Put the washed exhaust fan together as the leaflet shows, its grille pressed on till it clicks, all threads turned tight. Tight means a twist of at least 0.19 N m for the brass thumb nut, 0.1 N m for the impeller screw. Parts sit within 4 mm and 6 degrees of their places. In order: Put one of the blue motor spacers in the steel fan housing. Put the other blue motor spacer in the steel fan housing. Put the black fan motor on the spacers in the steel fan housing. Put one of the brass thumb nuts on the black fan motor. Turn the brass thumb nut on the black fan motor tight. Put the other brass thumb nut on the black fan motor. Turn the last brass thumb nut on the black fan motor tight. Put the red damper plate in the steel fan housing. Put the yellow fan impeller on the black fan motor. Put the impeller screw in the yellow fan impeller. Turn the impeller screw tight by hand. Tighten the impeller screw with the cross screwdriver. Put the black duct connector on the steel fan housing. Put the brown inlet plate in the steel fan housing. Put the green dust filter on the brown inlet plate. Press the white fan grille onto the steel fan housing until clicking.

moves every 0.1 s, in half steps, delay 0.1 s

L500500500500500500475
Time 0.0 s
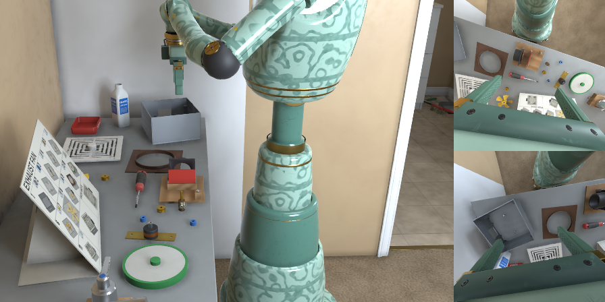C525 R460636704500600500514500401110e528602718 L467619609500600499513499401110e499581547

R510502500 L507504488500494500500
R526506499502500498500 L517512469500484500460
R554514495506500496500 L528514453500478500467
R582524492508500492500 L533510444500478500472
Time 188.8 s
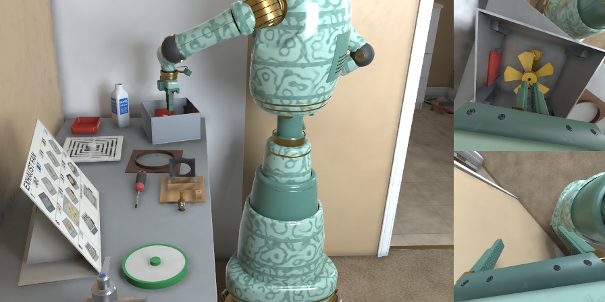C525 R591703765535594506458521412110e633621736 L446682732500600500539500408010e460603665

hold
hold
L500500498
hold
hold
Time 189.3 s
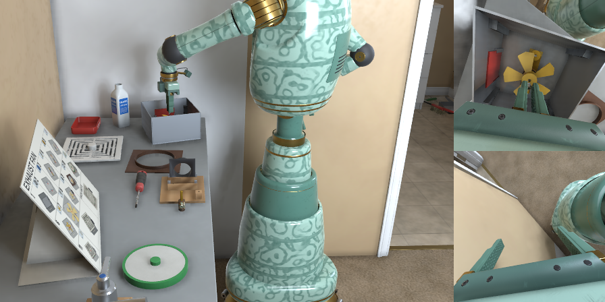C525 R591703765535594506458521412110e633621736 L447682732500600500539500408010e461603665

hold
L500502500
L502506502
L502510502
L502510500
L502510500
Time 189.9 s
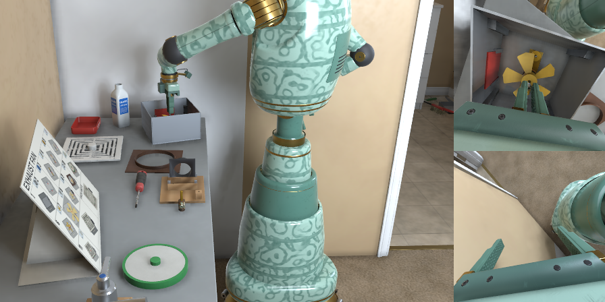C525 R591703765535594506458521412110e633621736 L447684732500600500539500408010e461604666

L502510500
L500512500
L500512500
L500510500
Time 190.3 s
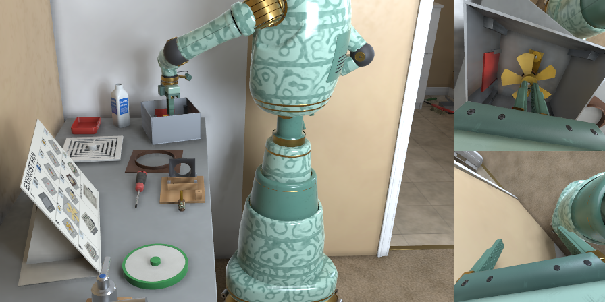C525 R591703765535594506458521412110e633621736 L447686732500600500539500408010e462605666

L502508500
L500508500
L500500500
hold
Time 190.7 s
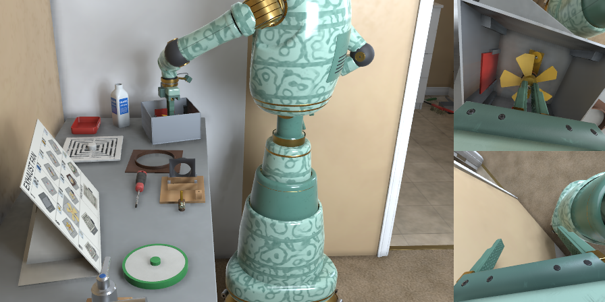C525 R591703765535594506458521412110e633621736 L447688732500600500539500408010e463606667

hold
hold
hold
hold
L500500500500500500510
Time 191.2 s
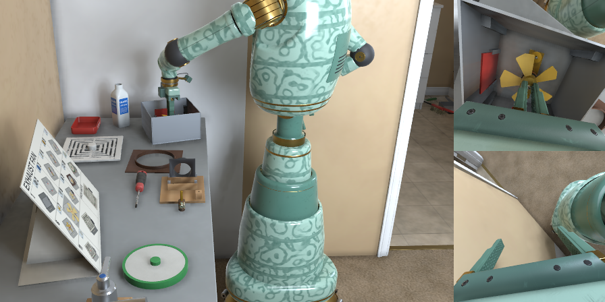C525 R591703765535594506458521412110e633621736 L447688732500600500539500408010e462606667

L500500500500498500509
hold
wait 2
L500502498
L498504498502494498500
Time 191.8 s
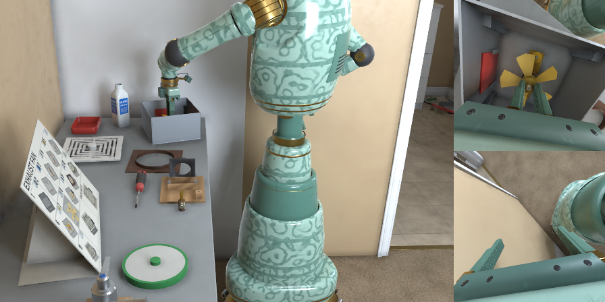C525 R591703765535594506458521412110e633621736 L447688732500600500540500408019e463606667

L498504498502460498500
L498500500500428500500
L500500500500444500500
hold
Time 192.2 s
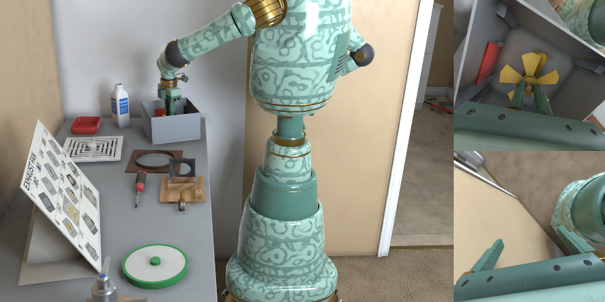C525 R591703765535594506458521412110e633621736 L447688732500600500563500422019e463607666

hold
L500498500500500500490
hold
hold
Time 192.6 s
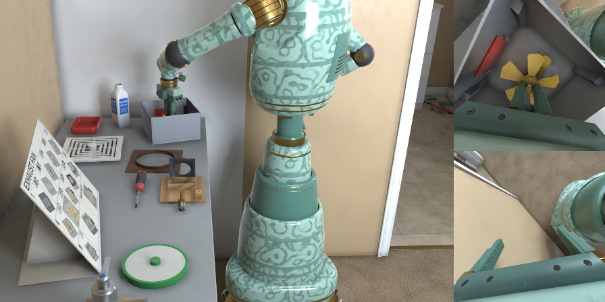C525 R591703765535594506458521412110e633621736 L447688732500600500570500429010e463607666

hold
hold
hold
L500500500500546500500
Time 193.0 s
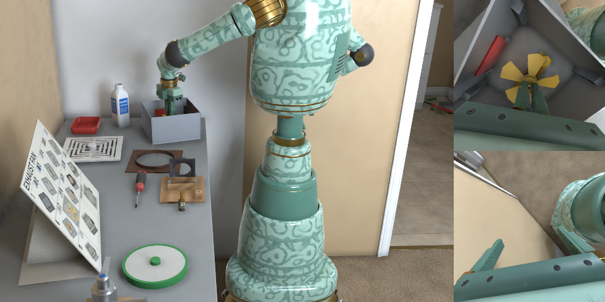C525 R591703765535594506458521412110e633621736 L447688732500600500570500429010e463607666

L500500500500590500500
L500500500500608502500
L500500500500608502500
L500500500500608502500
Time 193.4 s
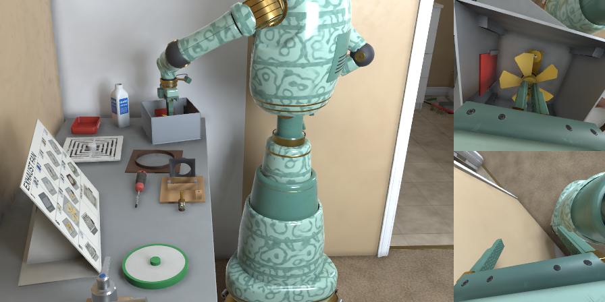C525 R591703765535594506458521412110e633621736 L447688732500600500515500401010e463607666

L500500500500608502500e498494502
L500500500500608500500
L500500500500608500500
L500498500500608502500
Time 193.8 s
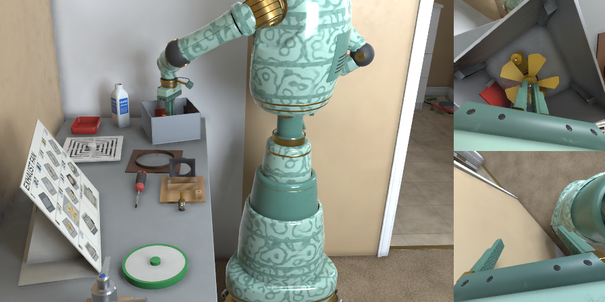C525 R591703765535594506458521412110e633621736 L447688732500600500448500415010e463607667

L500498500500608502500
L500498500500610502500
L500498500500610502500
L500498500500608502500
